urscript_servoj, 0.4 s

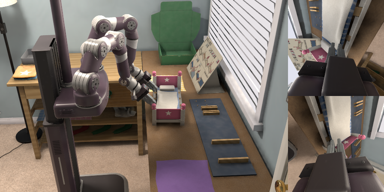R joints -57 38 43 89 -106 41 76, 401 85 878, 70 -7 -71, 71 -9 70, 11. L joints 21 28 54 108 -21 -54 -98, 431 259 877, 71 -5 -71, -70 9 -71, 11. Torso joints 757. Base. Camera 241 -1549 1876, 6 86 -50, 100 -8 -2
servoj([-1.0022, 0.6547, 0.7538, 1.5501, -1.8520, 0.7106, 1.3332]) # right
rq_move(225) # right
servoj([0.3586, 0.4902, 0.9394, 1.8764, -0.3681, -0.9405, -1.7023]) # left
rq_move(225) # left
set_torso([0.757])
set_base([0.000, 0.000, 0.0000])

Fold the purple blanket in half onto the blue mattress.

servoj([-0.9840, 0.6346, 0.7268, 1.5702, -1.8259, 0.6843, 1.2797]) # right
servoj([0.3130, 0.4469, 0.9156, 1.9026, -0.2981, -0.8790, -1.7192]) # left
set_base([0.000, 0.000, 0.0001])
